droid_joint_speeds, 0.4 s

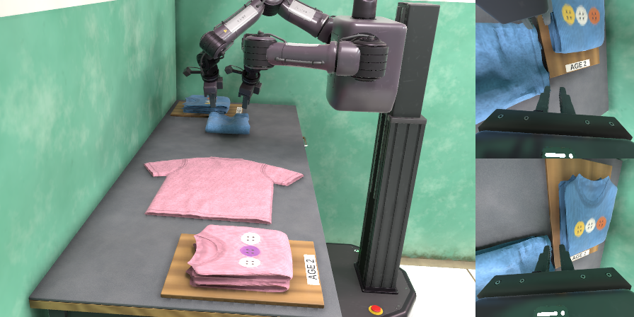R joints 118 11 -142 81 -76 24 -36, 545 -260 855, -5 -45 -89, 4 -89 45, 18. L joints 90 -10 -93 80 -58 -6 164, 416 -265 853, 11 -47 -87, -27 -86 43, 18. Torso joints 620. Base. Camera 357 1507 1317, 4 -93 -37, -100 -6 3

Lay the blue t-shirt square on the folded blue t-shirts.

[0.01, 0.03, 0.07, 0.01, 0.02, 0.04, 0.01, 0.78, 0.04, 0.01, 0.02, 0.02, -0.13, 0.02, 0.07, 0.78, 0.002, 0.000, 0.000, 0.000]
